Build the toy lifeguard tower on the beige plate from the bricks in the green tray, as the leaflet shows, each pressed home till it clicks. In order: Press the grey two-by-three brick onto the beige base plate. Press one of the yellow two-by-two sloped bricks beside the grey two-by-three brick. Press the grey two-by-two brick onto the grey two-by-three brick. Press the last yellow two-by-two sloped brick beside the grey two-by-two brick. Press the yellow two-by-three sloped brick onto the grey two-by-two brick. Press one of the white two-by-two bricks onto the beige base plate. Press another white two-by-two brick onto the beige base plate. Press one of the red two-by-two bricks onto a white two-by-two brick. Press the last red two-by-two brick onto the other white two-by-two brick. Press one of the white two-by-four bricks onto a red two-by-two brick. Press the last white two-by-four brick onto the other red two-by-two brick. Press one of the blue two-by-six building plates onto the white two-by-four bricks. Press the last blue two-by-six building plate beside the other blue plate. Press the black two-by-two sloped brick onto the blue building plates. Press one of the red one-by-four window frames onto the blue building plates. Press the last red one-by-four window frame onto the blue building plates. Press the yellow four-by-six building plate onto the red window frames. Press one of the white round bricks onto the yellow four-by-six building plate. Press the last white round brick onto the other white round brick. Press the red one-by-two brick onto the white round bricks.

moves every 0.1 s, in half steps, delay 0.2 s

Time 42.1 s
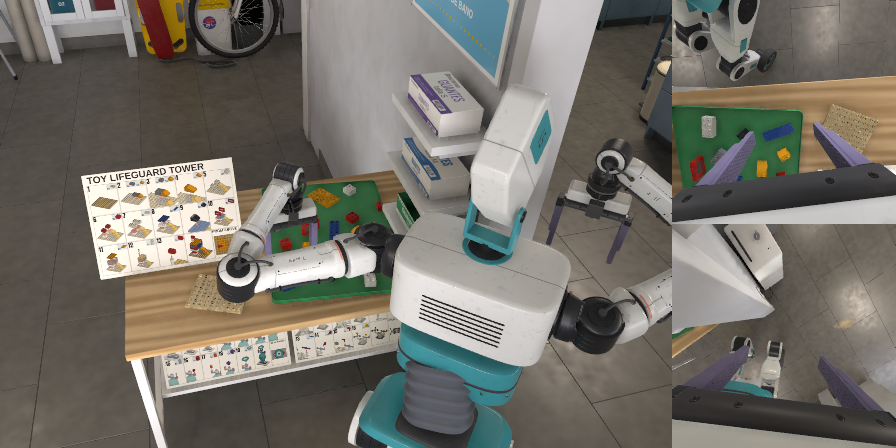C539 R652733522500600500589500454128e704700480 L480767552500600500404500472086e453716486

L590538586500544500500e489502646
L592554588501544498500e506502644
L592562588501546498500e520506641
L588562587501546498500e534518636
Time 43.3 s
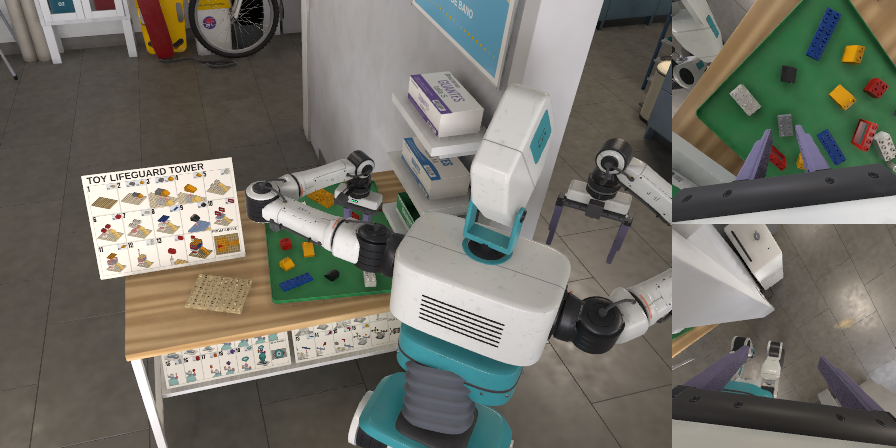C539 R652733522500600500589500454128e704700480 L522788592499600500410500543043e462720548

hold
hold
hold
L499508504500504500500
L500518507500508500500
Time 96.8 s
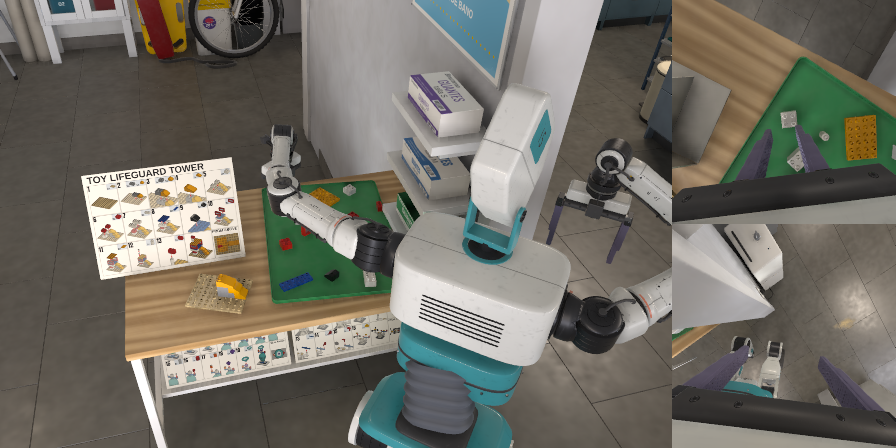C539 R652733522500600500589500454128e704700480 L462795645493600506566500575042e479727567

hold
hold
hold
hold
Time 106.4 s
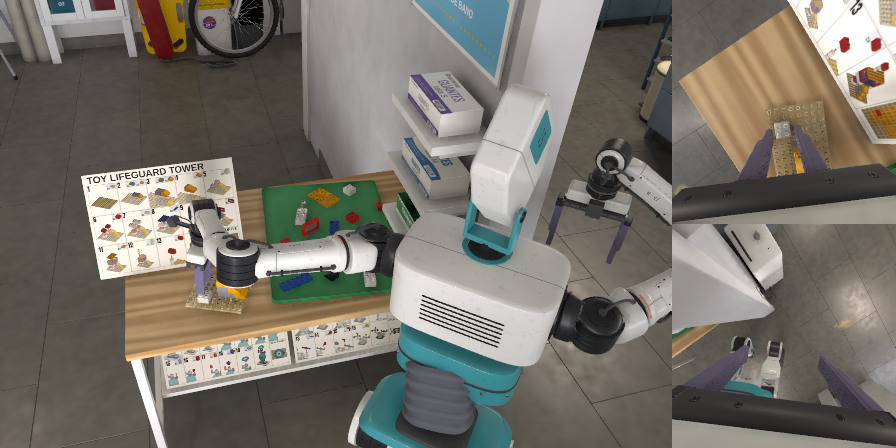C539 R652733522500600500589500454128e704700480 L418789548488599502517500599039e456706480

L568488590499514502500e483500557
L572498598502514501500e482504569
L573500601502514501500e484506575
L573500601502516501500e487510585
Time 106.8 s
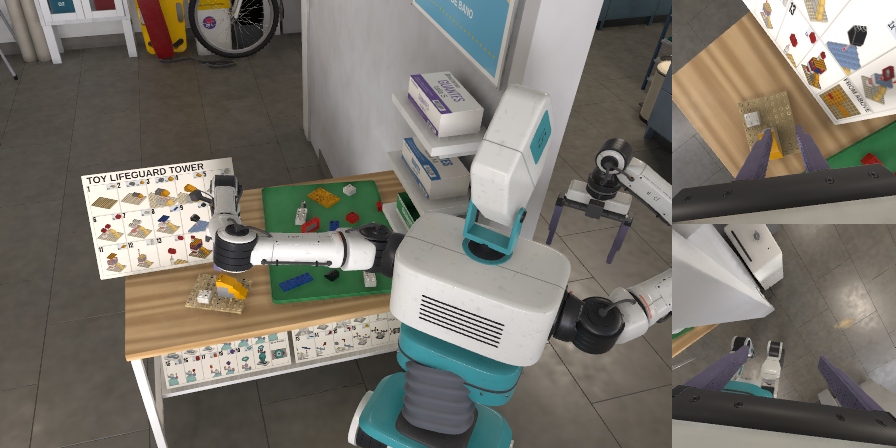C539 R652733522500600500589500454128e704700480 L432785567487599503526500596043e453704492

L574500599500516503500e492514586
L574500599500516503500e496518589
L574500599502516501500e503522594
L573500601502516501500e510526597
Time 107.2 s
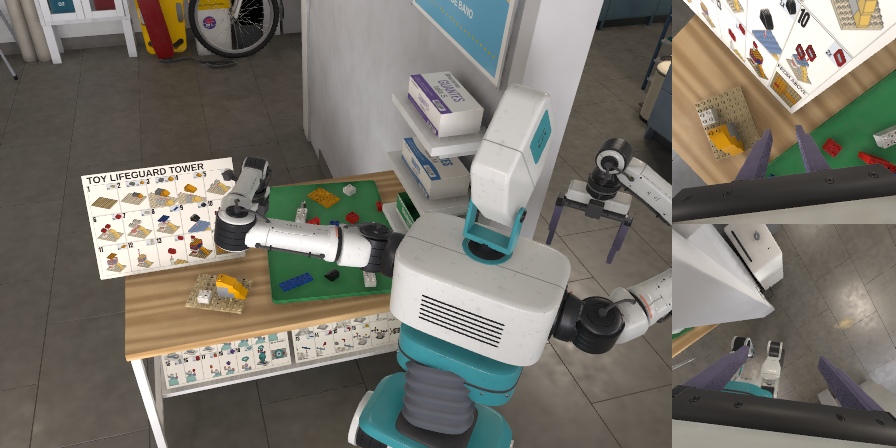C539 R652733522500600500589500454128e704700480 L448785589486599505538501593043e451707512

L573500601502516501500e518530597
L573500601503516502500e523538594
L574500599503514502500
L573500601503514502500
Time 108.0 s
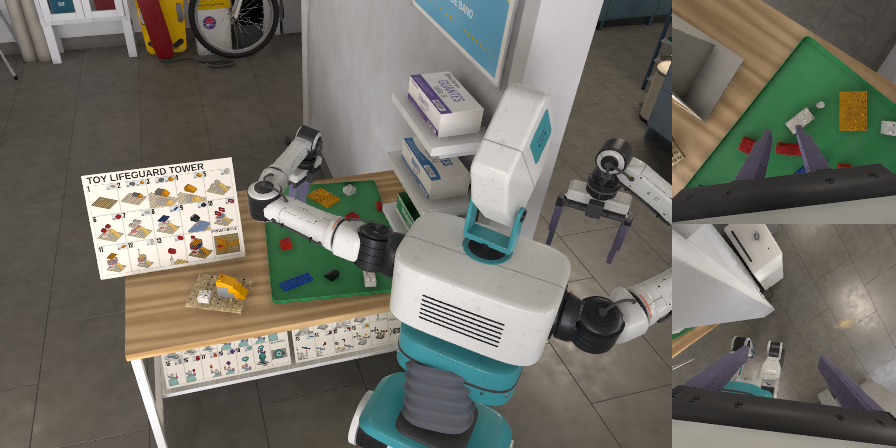C539 R652733522500600500589500454128e704700480 L481785633485598510558500581043e467722555

L553526576503512502500
L535520550
L517510525503504500500
L503502510
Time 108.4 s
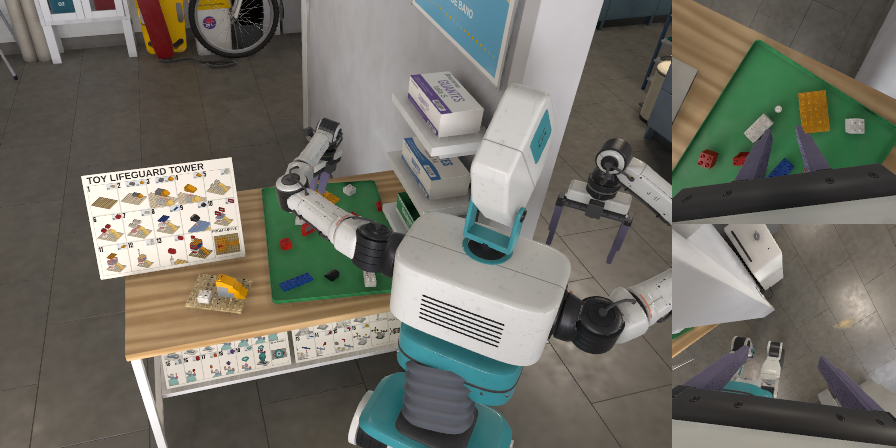C539 R652733522500600500589500454128e704700480 L493790649485598512565501576043e482727569

hold
L499500502502500501500
hold
B501500499
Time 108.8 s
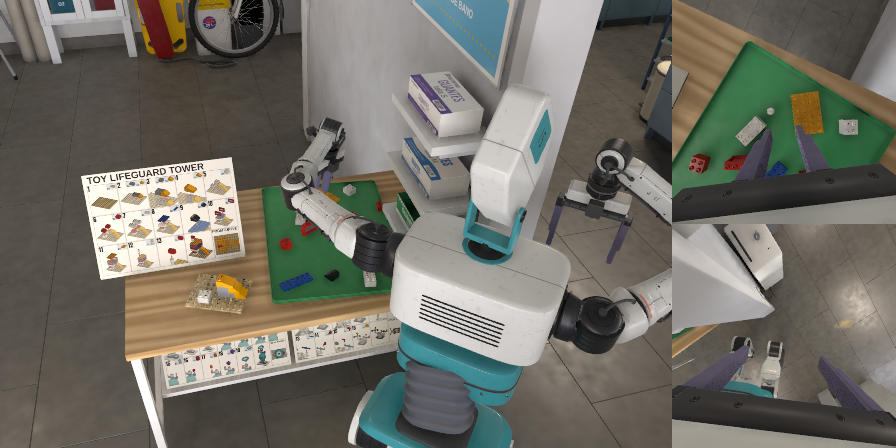C539 R652733522500600500589500454128e704700480 L493790650485598513566500575043e482727569

B507500489
B515500474
L506502502 B521499464
B520499467
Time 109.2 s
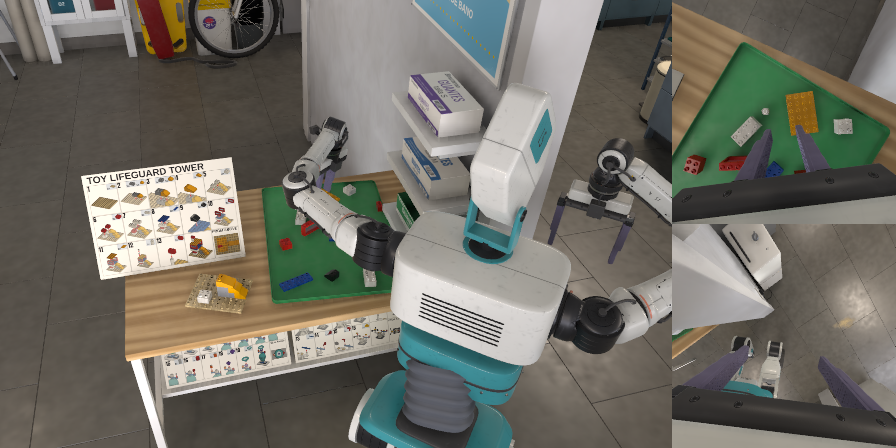C539 R655733521500600500587500451128e706700478 L501790656486598514568499573043e487727575

R501500498 B512500482
R497498498 L494498498
hold
hold
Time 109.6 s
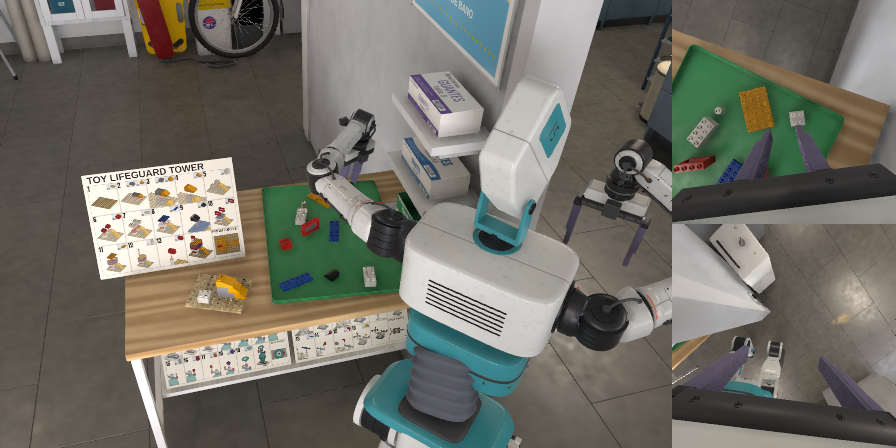C539 R661733521500600500584500445128e709700475 L516790665486598514573500569043e497727586

hold
hold
R500500500
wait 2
L500498500
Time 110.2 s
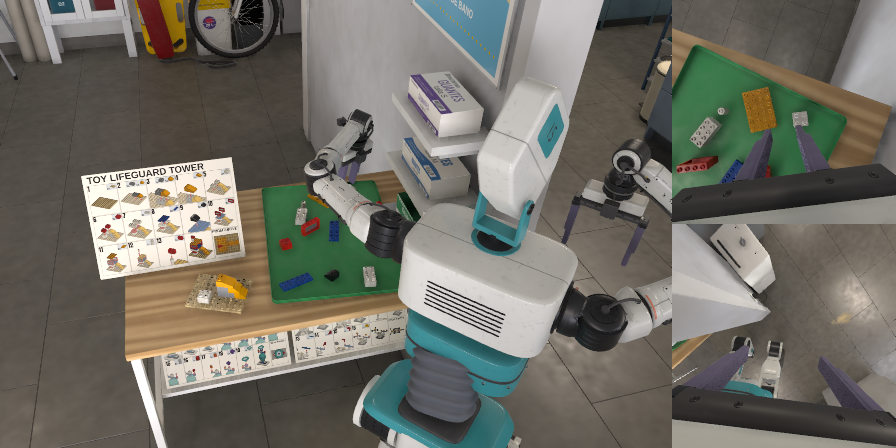C539 R661733521500600500584500446128e709700475 L516790665486598515573500569043e497727585

L500496503
L503498512
L508504523
L513512537500502500500
L515516543
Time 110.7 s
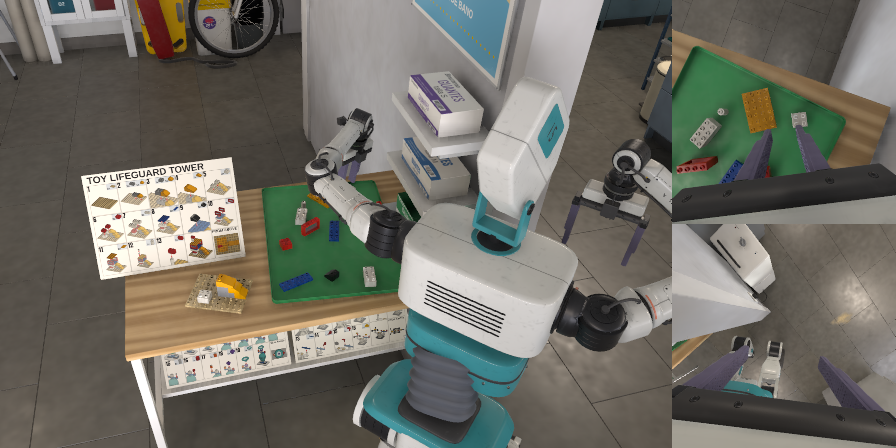C539 R661733521500600500584500446128e709700475 L516790667487598514573500569043e500727587

L512512534500502500500
L507504520502502501500
L503500510
hold
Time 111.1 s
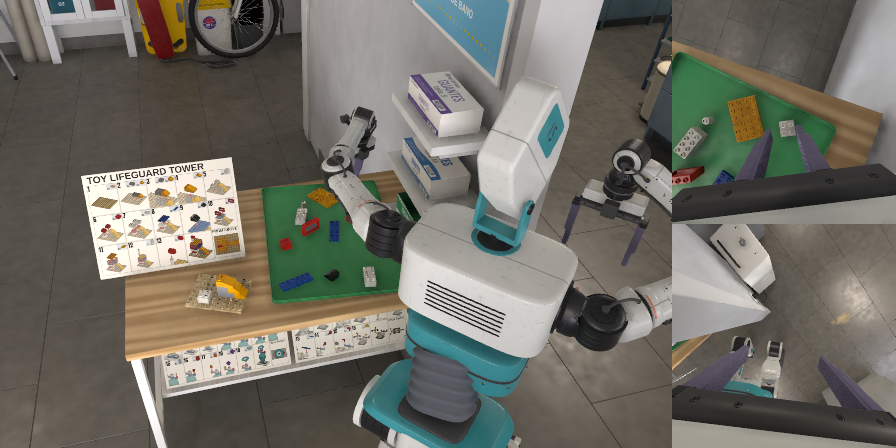C539 R661733521500600500584500446128e709700475 L519792674487598514574500568043e510728592

hold
hold
hold
hold
hold
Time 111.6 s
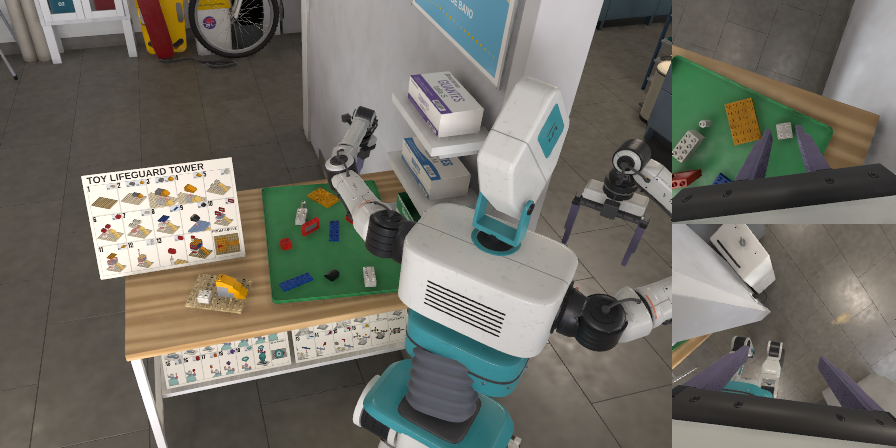C539 R661733521500600500584500446128e709700475 L519792675487598515574500567043e511728592

L499516502
L497530500
L500540500
L500540500
L502532501
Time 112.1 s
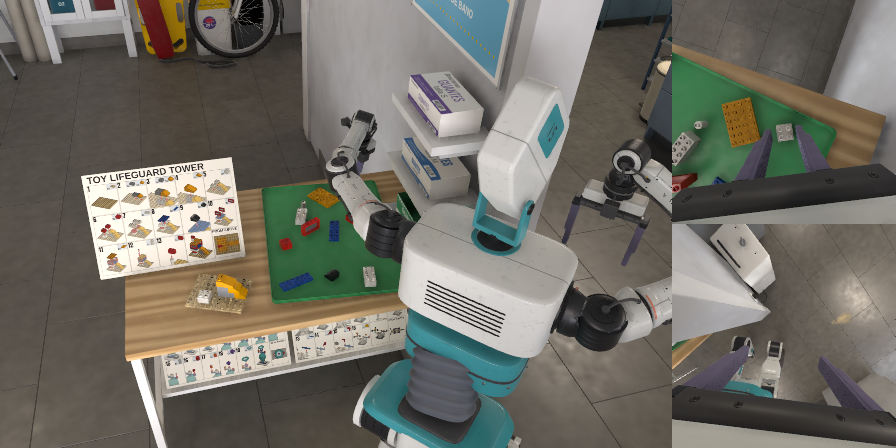C539 R661733521500600500584500446128e709700475 L519798675487598515574500567043e511730592

L500520500
L500510500
hold
hold
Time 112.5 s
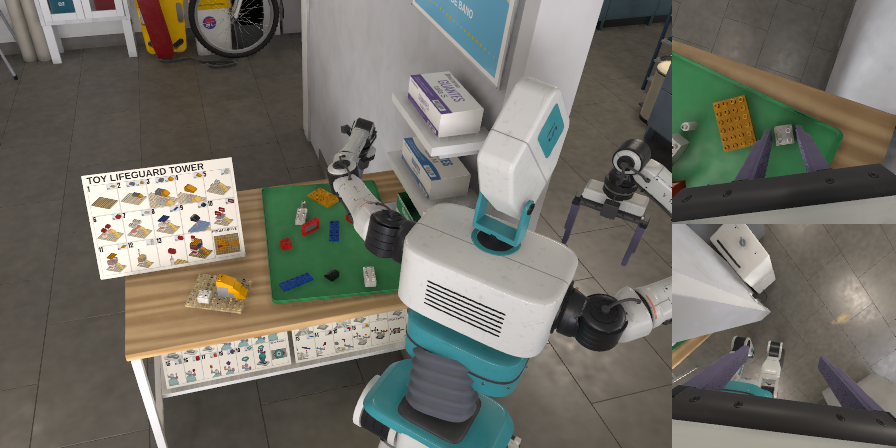C539 R661733521500600500584500446128e709700475 L519803675487598515574500567043e512732592

L500498500500500500460
L500498500500500500460
L500500500500500500460
L500500500500500500465
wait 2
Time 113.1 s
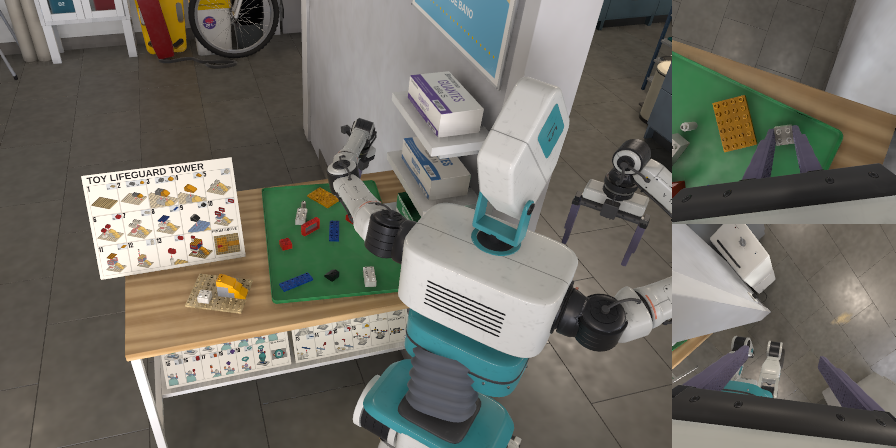C539 R661733521500600500584500446128e709700475 L519803675487598515574500567030e512732592

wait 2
L498492499
L495478494500498500500
L479456477500496500500
L462436457498492499500
L443426436498488499500
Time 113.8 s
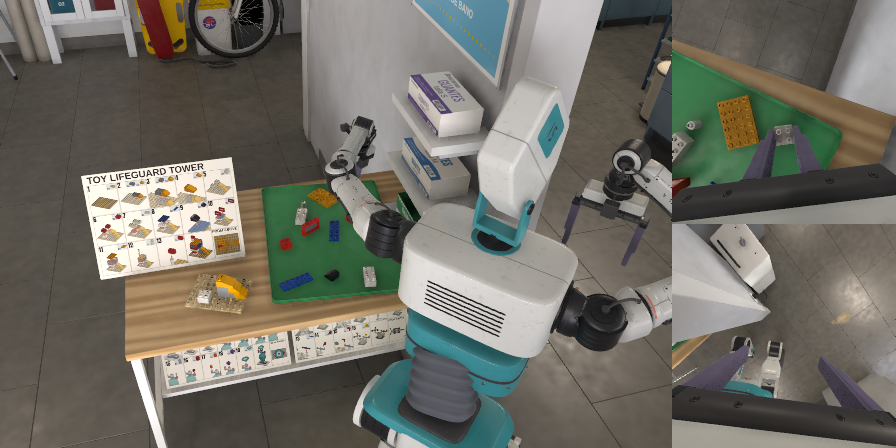C539 R661733521500600500584500446128e709700475 L517798673486598515573500568030e507730590

L429428418498486499500
L420440409498486499500
L419456408496484499500
L420476409496484499500
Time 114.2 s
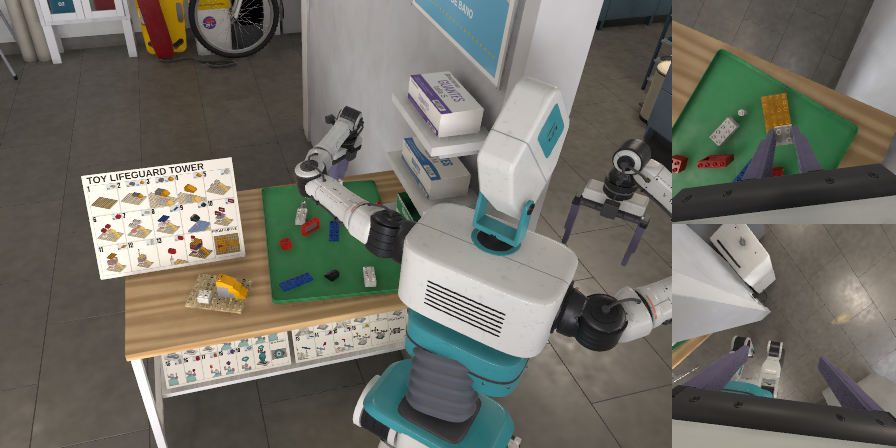C539 R661733521500600500584500446128e709700475 L502782657485598515566499575030e485724577

L422494408497484500500
L420500406498484499500
L419500408498484499500
L419500408498484499500e457466406
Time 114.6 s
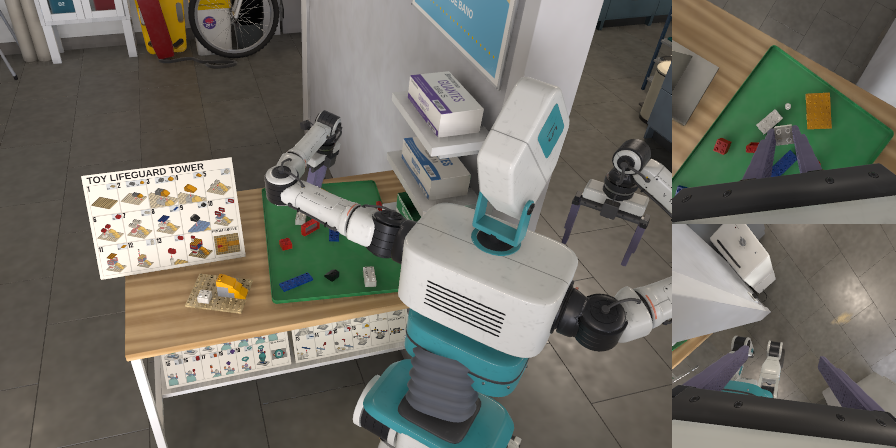C539 R661733521500600500584500446128e709700475 L485779637483598512557500582030e469716558

L420500409498484499500e466474408
L420500409498484499500e474474407
L420500409497484500500e482474410
L420500409497484500500e488482409
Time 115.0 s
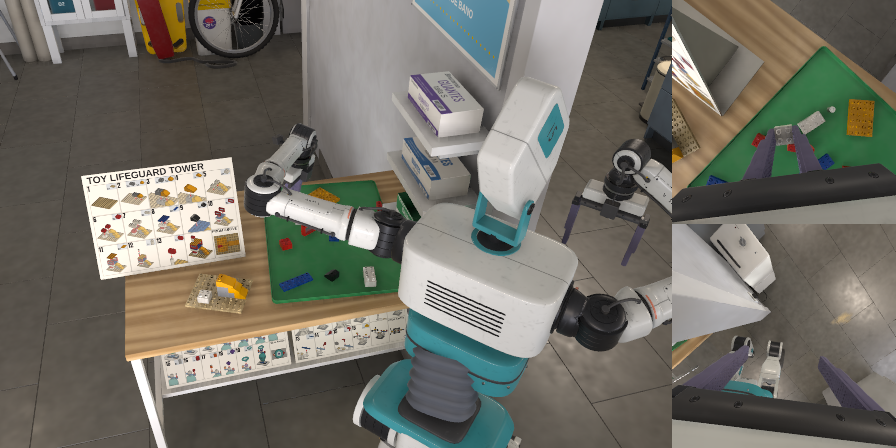C539 R661733521500600500584500446128e709700475 L467779617483598510546499589030e461709537

L421500412500484500500
L419500411500484500500
L420498409498484499500e504492421
L422498410497484500500e507498423
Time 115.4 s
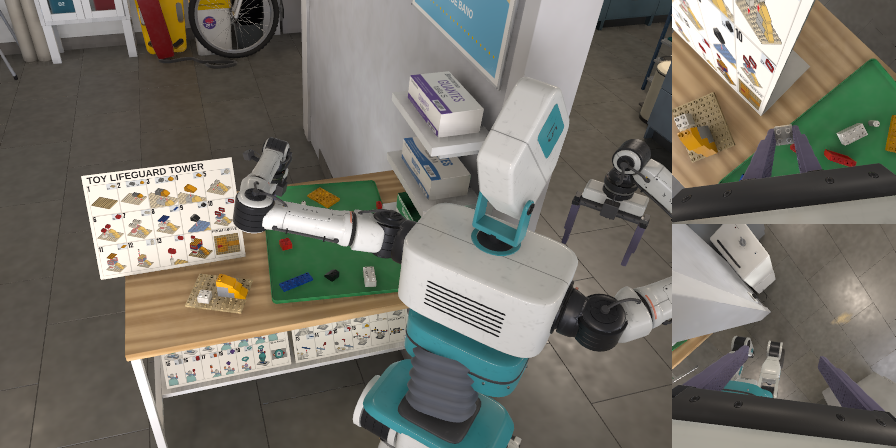C539 R661733521500600500584500446128e709700475 L449779597481598507535500594030e460705517

L419500411499484502500
L419504411499484502500
L421510412500484500500
L431518422500486500500e511514451
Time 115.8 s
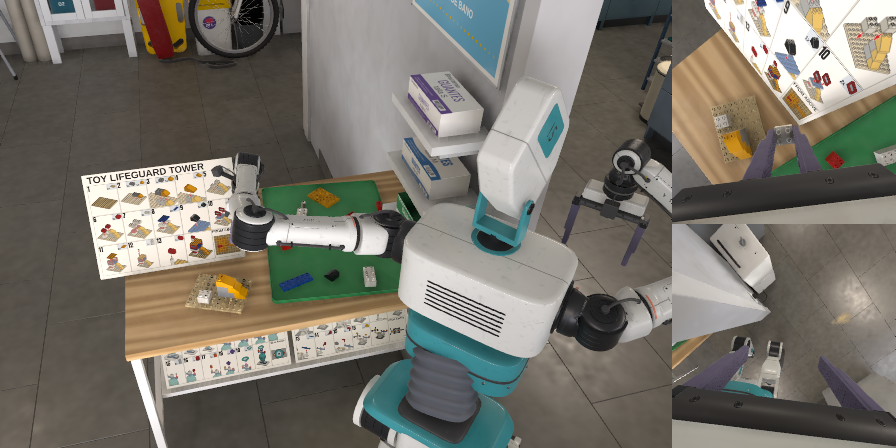C539 R661733521500600500584500446128e709700475 L431780577481598504523500597030e462704501

L443524436499490502500e508516466
L464520458499494502500e508486486
L481508479499496502500e508460503
L492500491e505468506
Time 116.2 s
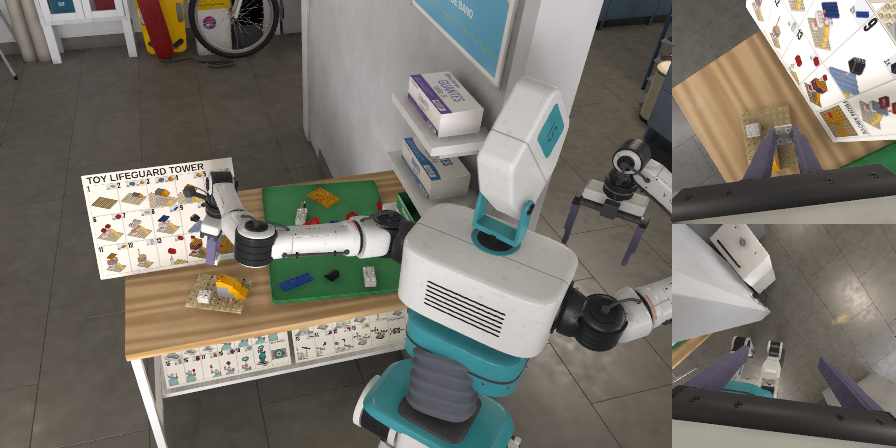C539 R661733521500600500584500446128e709700475 L419784563481598503515500599030e464705494

L497500498
hold
hold
hold
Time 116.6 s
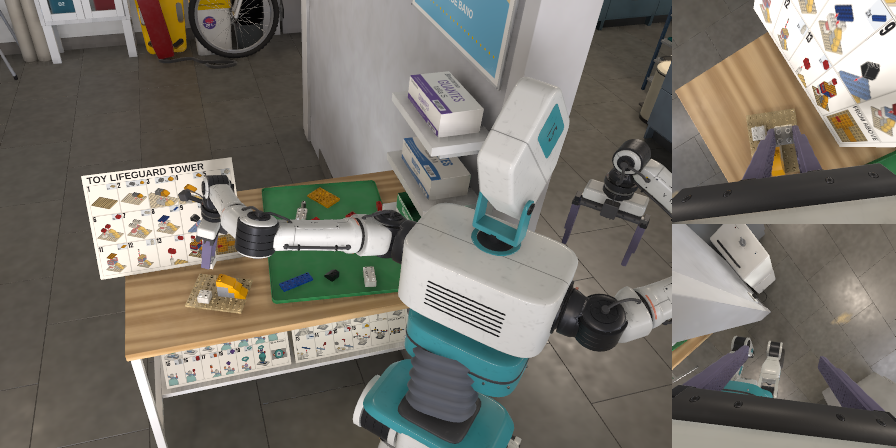C539 R661733521500600500584500446128e709700475 L418784562480598502514500599030e464701495

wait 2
L500506500
L500514500
L500532500500498500500
L500548500
L500556500
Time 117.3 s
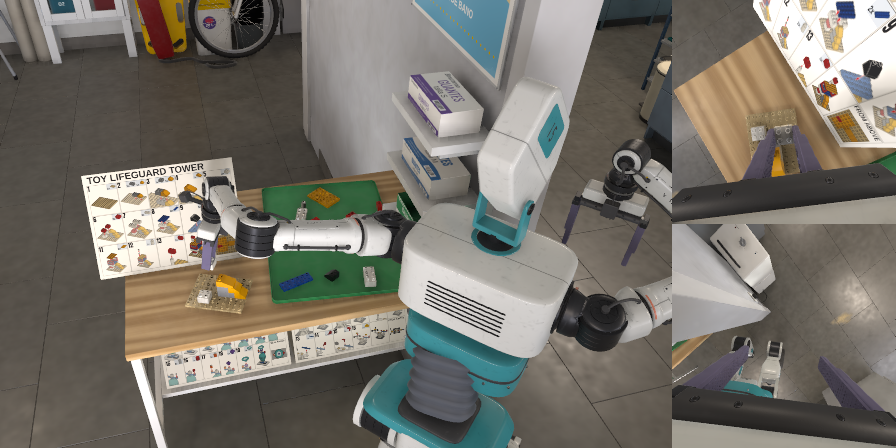C539 R661733521500600500584500446128e709700475 L418786562480598502514501599030e464702495

L500554500
L500538500
L502520501
hold
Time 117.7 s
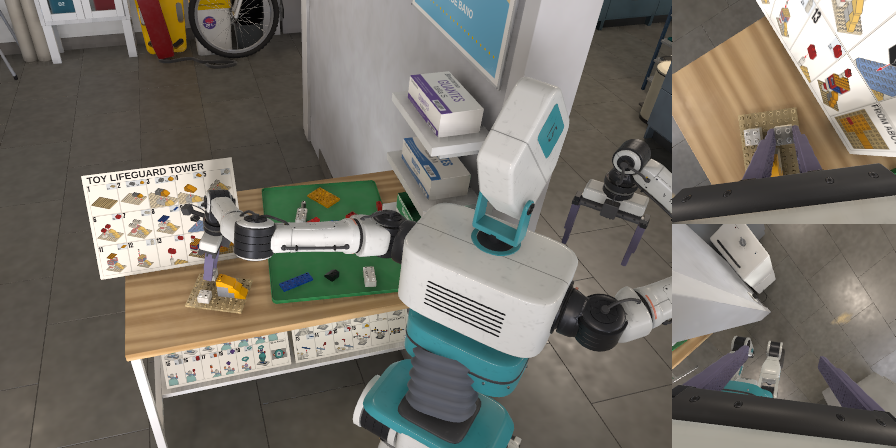C539 R661733521500600500584500446128e709700475 L418798561480598502514501599030e462706497

hold
hold
L498500499
hold
hold
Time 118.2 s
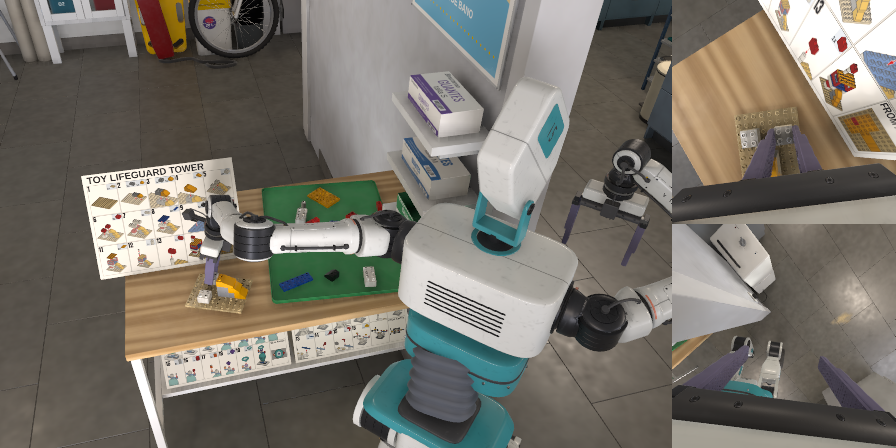C539 R661733521500600500584500446128e709700475 L418800562480598502514501599030e462706497

hold
L500504500
L498506499
L497508500
L500508500
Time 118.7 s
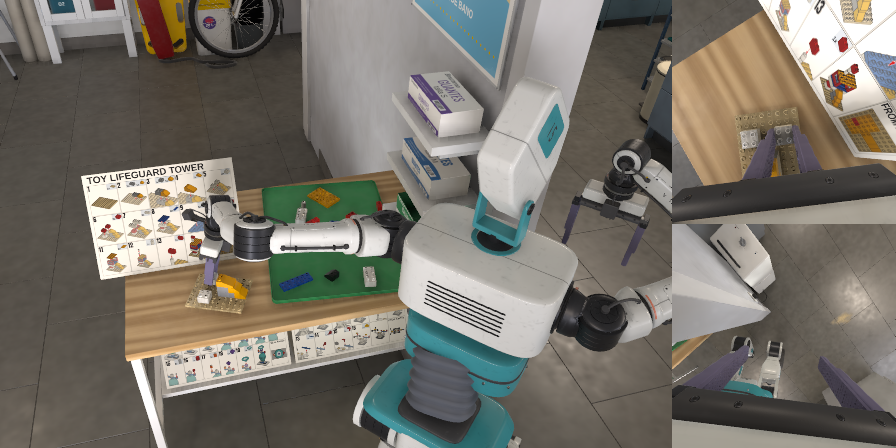C539 R661733521500600500584500446128e709700475 L418800561480598502514501599030e462706497

Le500512493
L502504501
L502504501
L503504500
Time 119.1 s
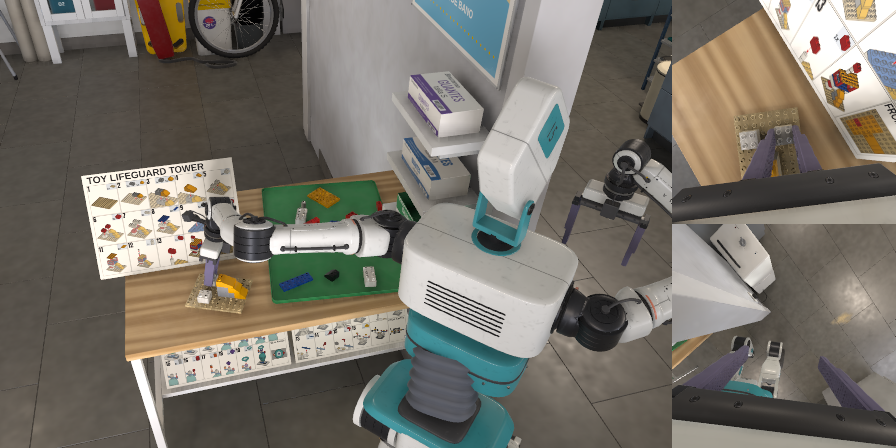C539 R661733521500600500584500446128e709700475 L418801561480598502514500599030e462708497

L501504498
L500506497
hold
L498508499500500500500
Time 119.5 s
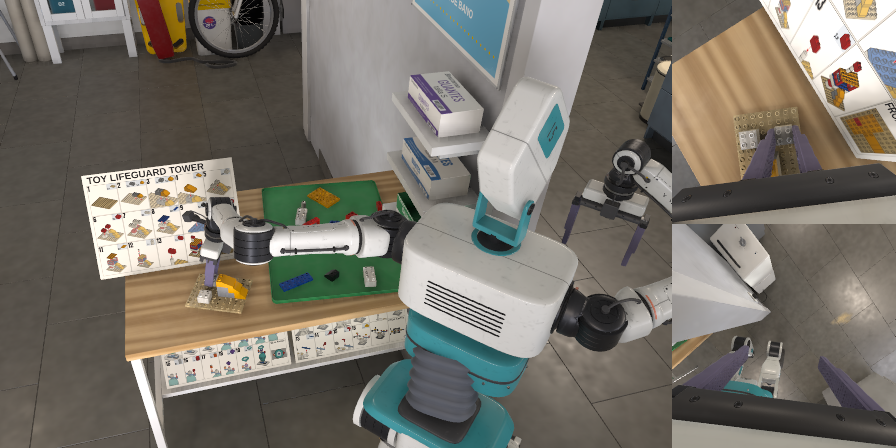C539 R661733521500600500584500446128e709700475 L418801561480598502514500599030e462708497

L497518500
L497526500
L497524500
hold
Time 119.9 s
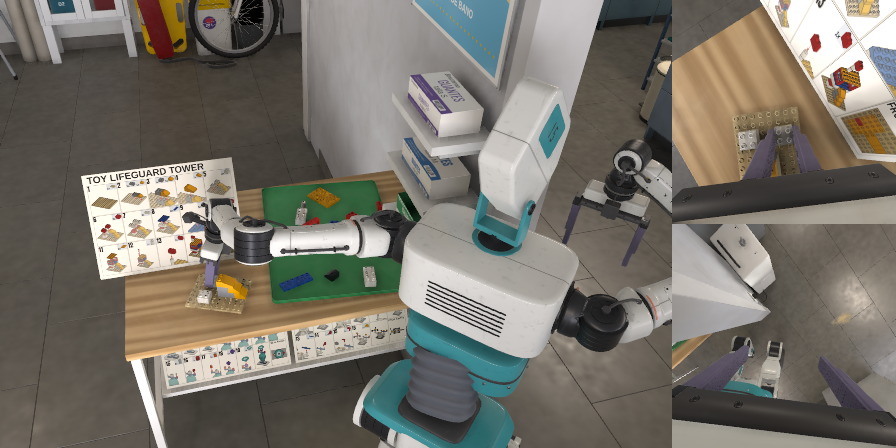C539 R661733521500600500584500446128e709700475 L418802561480598503514500599030e462709497

L498514499
L498504499
L498502499
hold
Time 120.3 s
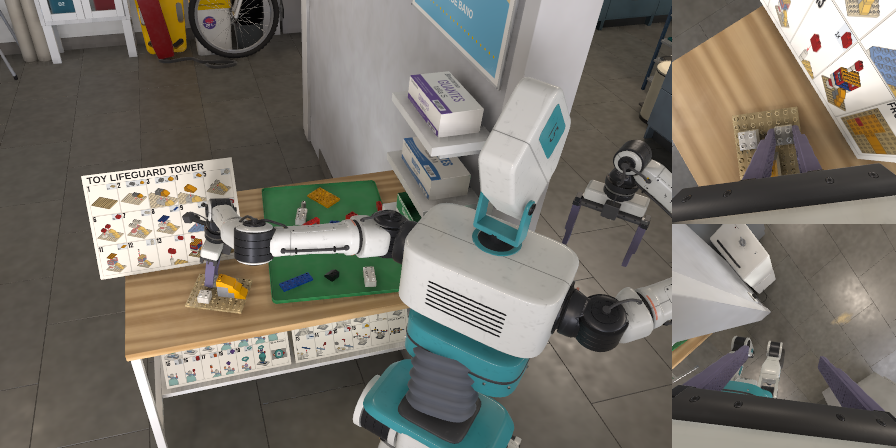C539 R661733521500600500584500446128e709700475 L418802561480598503514500599030e462708497

L500502500
hold
L500502500500500500514
L500502500500500500509
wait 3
